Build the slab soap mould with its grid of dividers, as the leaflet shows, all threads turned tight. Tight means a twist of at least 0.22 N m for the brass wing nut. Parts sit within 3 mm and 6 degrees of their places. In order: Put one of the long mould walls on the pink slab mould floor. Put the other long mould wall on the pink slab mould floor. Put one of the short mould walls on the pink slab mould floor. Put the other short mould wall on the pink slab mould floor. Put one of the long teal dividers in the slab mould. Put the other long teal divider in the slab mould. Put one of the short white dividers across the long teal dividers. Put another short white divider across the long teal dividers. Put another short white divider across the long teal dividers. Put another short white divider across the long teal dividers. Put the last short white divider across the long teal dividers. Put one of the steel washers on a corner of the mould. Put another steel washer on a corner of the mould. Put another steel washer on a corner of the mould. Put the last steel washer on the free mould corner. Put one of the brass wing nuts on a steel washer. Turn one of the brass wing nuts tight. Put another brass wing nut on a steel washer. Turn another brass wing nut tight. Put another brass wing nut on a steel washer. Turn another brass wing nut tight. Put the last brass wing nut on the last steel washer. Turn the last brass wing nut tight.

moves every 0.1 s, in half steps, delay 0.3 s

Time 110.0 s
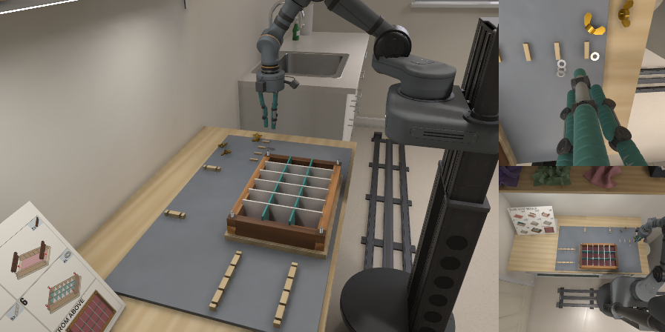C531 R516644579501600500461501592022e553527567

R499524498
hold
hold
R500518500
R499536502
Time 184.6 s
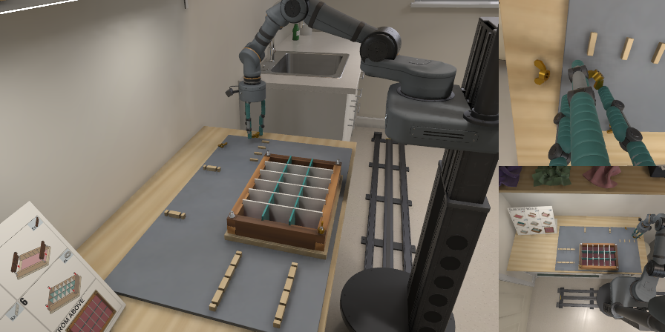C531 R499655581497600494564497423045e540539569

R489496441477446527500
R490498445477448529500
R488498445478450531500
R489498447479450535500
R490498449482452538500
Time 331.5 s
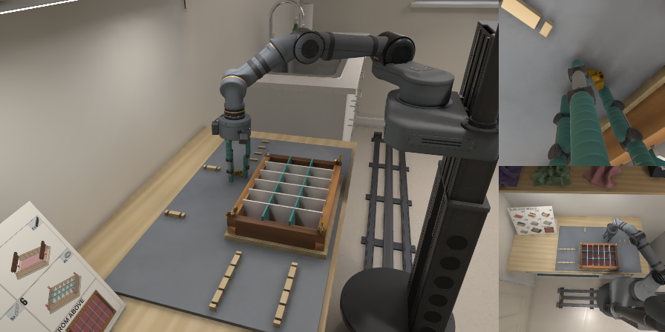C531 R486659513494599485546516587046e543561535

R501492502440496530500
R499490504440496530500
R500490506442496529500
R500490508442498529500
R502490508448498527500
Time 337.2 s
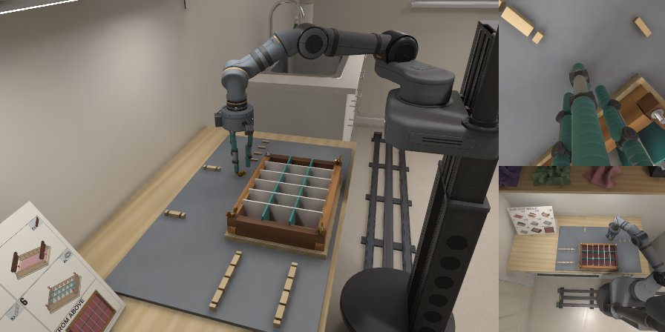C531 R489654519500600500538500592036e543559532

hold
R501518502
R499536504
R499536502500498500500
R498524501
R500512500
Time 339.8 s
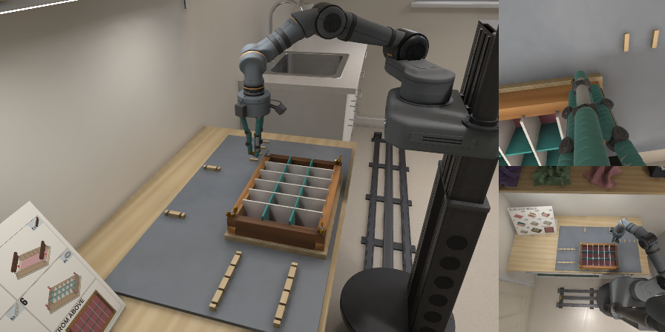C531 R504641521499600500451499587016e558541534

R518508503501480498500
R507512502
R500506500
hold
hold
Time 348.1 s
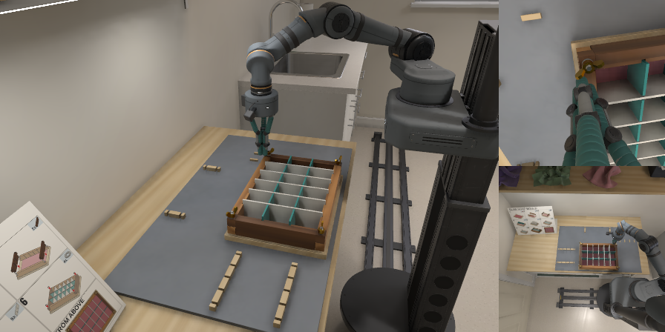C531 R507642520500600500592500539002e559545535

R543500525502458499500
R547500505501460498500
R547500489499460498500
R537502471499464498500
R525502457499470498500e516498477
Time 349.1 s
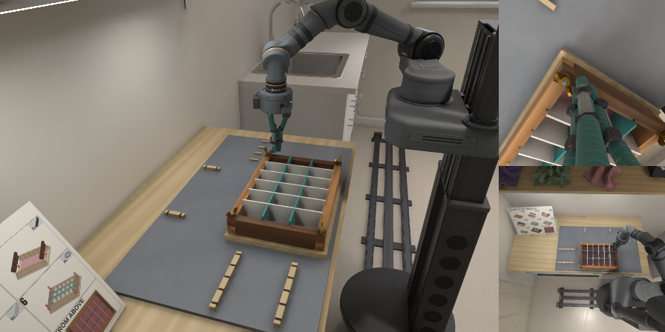C531 R518642520500600500543500590002e567539533

R454500513501464502500
R465500531499466502500
R479500541498466501500
R495500547501466502500
R514502548502466501500
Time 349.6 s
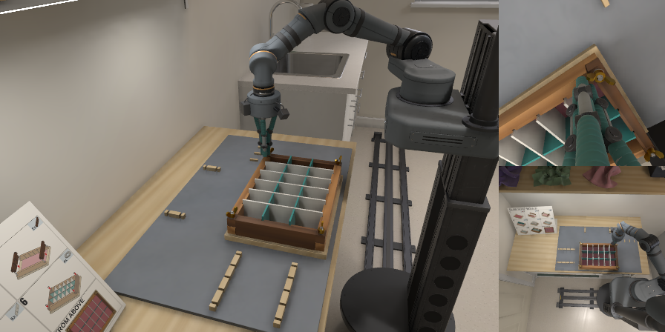C531 R508642518500600500508500600002e558542533

R532500539502462501500
R544498523500460500500
R546500501499462498500
R546502485501466498500e530490489
R537502469501466498500
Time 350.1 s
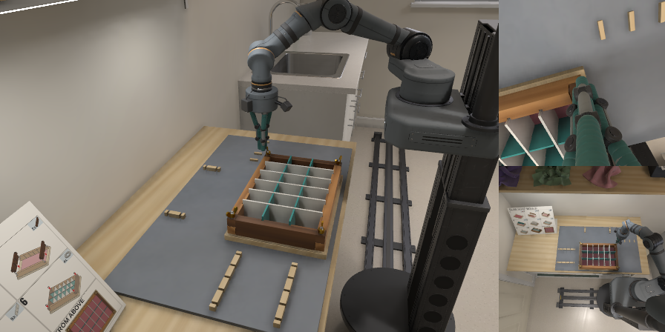C531 R510642529499600500474500597002e562538539

R523500458499464498500
R501500454499462498500
R483502455499460498500
R469500463499462498500
R459498474498464501500
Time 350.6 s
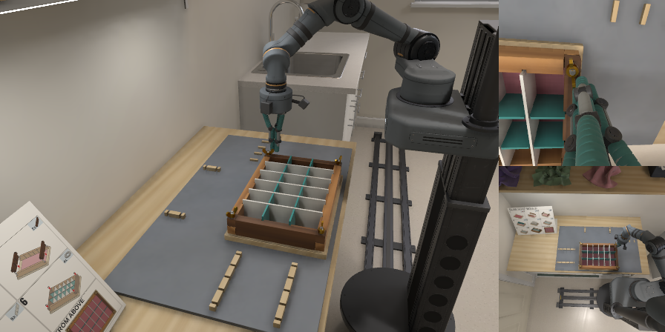C531 R519642523499600500444499583002e567536534

R472488489499466502500
R489478499500466500500
R499472504500464500500
R501474510500460500535
R501484527500458500500
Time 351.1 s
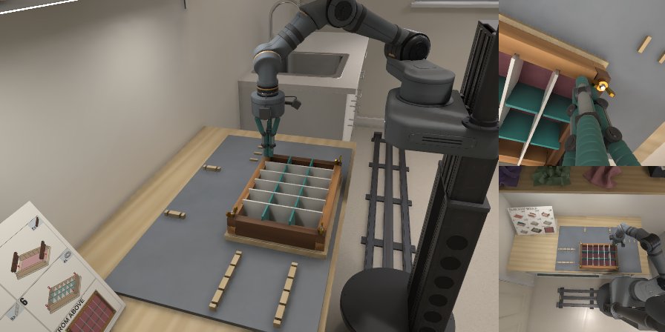C531 R512641516500600500419500558002e561536531

R501496541500462500500
R501500533500478500500
R501500512500492500500
hold
hold
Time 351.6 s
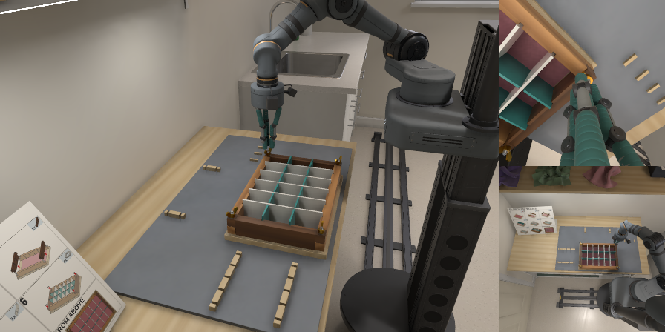C531 R512636522500600500404500527019e562532535

hold
hold
R500502500500464500500e500502500
R502502499500428500500
R502504499500414500500
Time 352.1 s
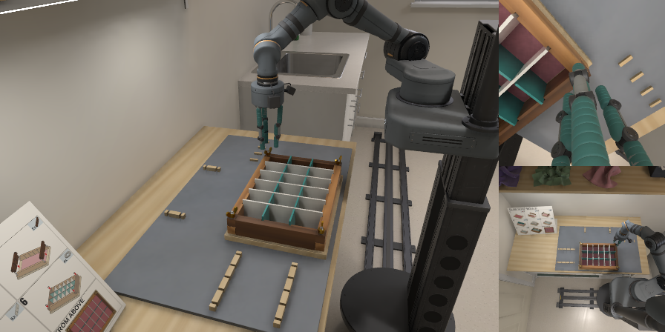C531 R512636523500600500403500525037e562532535

R500506500500418500500
R500516500500448500500e498508499
R500526500e498520499
R502530501
R500526500
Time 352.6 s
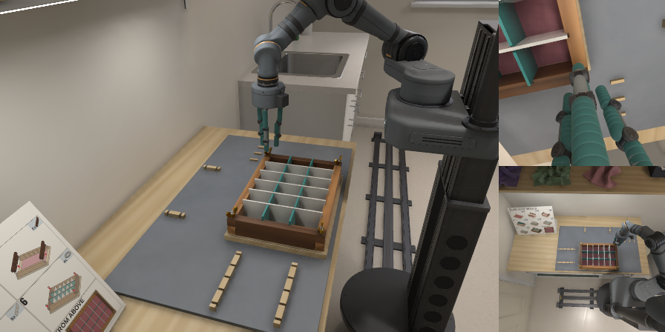C531 R512638523500600500407500464037e561532535

R500514500
R500504500500500500472
R500500500
hold
hold
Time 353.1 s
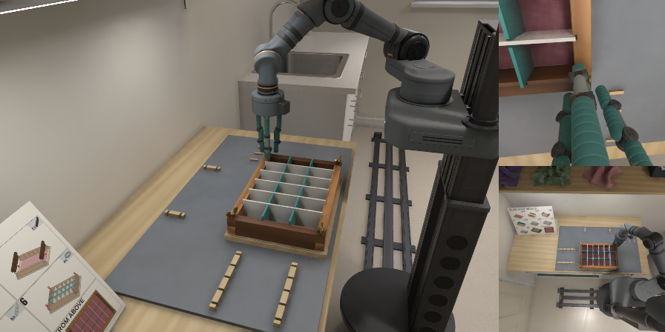C531 R513644523500600500408500461037e560536535

hold
hold
hold
hold
R500500500500508500500
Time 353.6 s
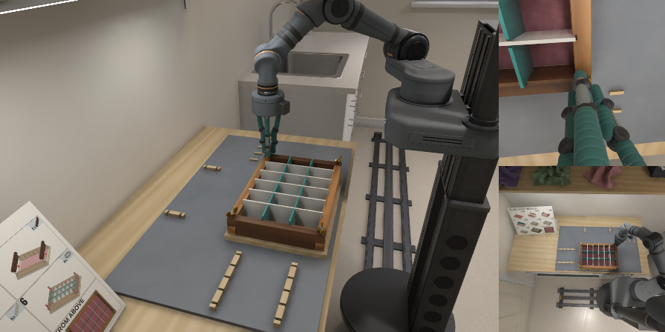C531 R513644523500600500408500461017e560536535

R500500500500548500500
R500500500500592500500
R500500500500612500500
R498500501500614500500e509512502
R498500501498616501500
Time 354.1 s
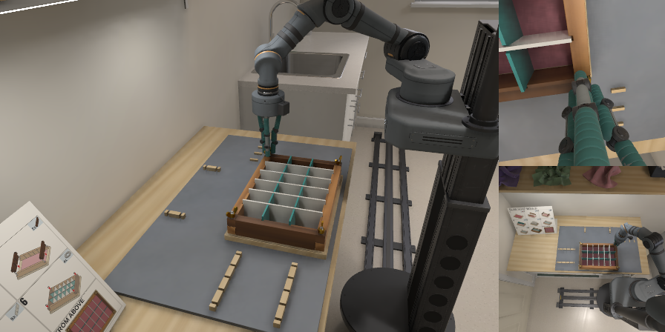C531 R513644522500600500401500485017e560536534

R498500501498618501500
R498500501498618501500
R498500501498616501500e509516504
R498500501501616502500
R499500502501616502500
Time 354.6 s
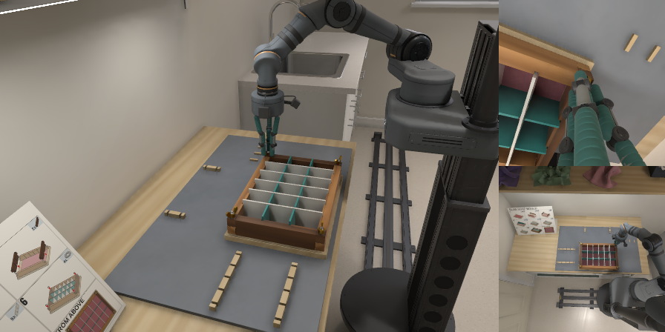C531 R512644522500600501440500580017e561539535

R499500502499614502500
R499500502501616502500
R499500502501616502500e513516501
R499500502501616502500
R501500502501616502500
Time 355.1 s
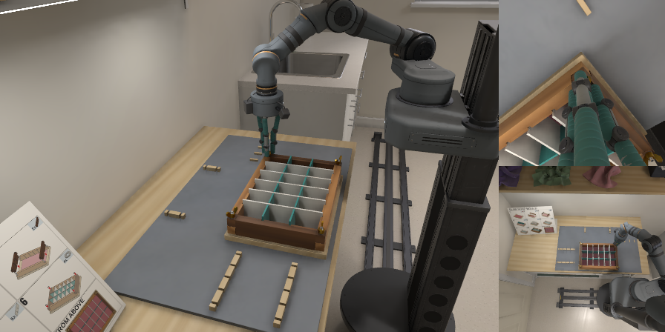C531 R512644523501600500542500591017e562542535

R501500502502612501500
R501500502502586501500
R501500502502556501500
R500500500502530501500
hold
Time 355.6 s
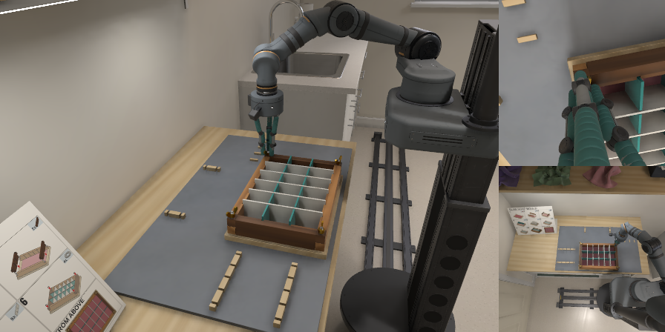C531 R512644523500600500600500510016e565545535

hold
hold
Re498492499
Re490478501
Re485470500
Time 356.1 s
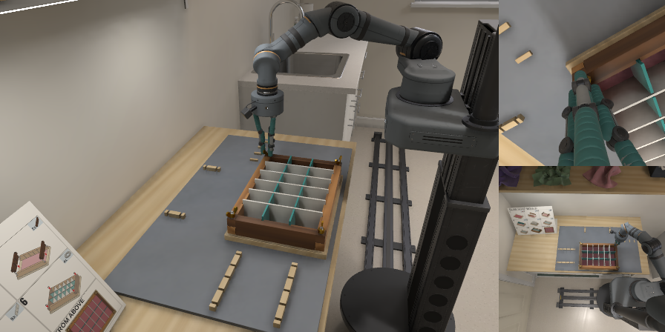C531 R512644523500600500600500493016e565545535

R499500502500504500500e483468499
Re482470497
hold
Re491488498
R500500500
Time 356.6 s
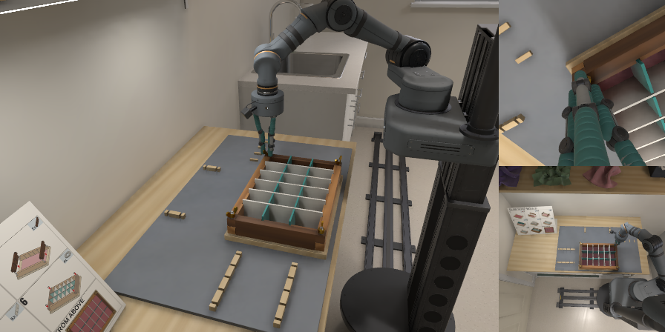C531 R512644523500600499600500492017e561538535

hold
hold
R501500502502504501512
hold
R500500500500502500500
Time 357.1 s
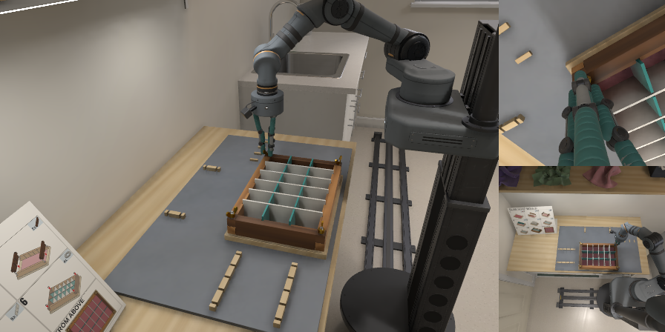C531 R512644523500600499600500492017e560537535

R500500500500500500500
hold
R500482500
R500454500
R509430504
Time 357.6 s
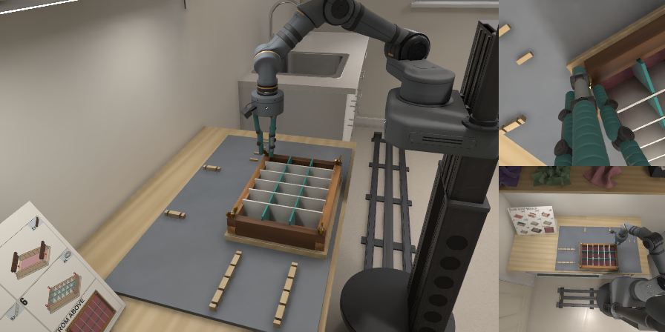C531 R512644523500600500600500491029e560537535

R523418514500500500540
R551430531499500498540
R581456550499500498540
R596476558
R591484555
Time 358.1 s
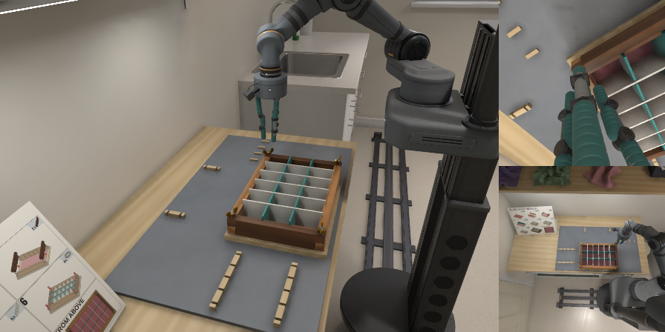C531 R517627527499600500600501491035e569525538

R570490542
R550496529
R530498516
hold
R502500501
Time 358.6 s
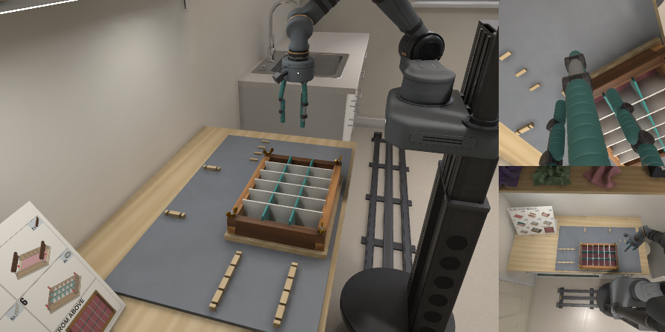C531 R538623539499600500600501491070e587515545

hold
hold
hold
hold
hold
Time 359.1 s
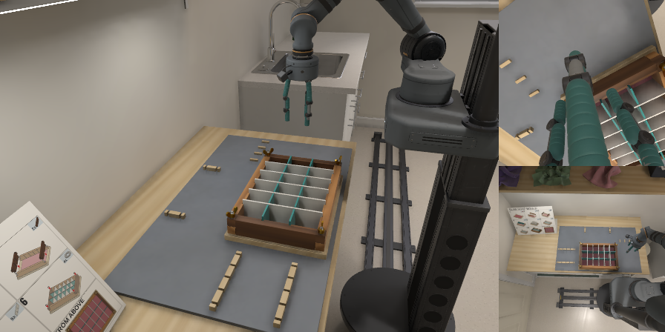C531 R540622540500600500600500491070e588515545

hold
hold
hold
hold
hold
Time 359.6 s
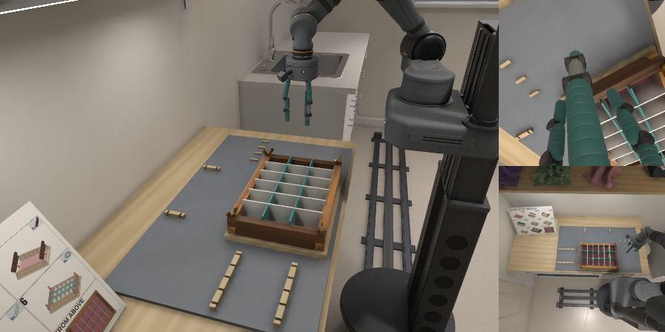C531 R540622540500600500600500491070e588515545

hold
hold
hold
hold
hold
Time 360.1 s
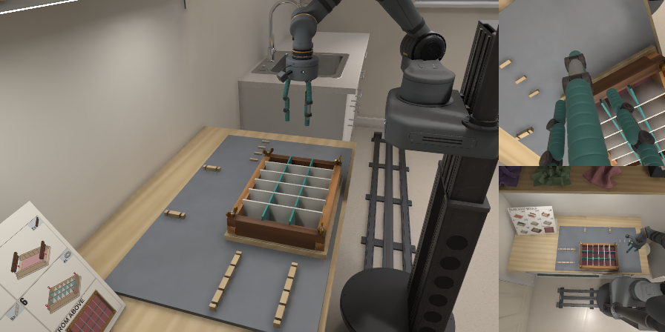C531 R540622540500600500600500491070e588515545

done
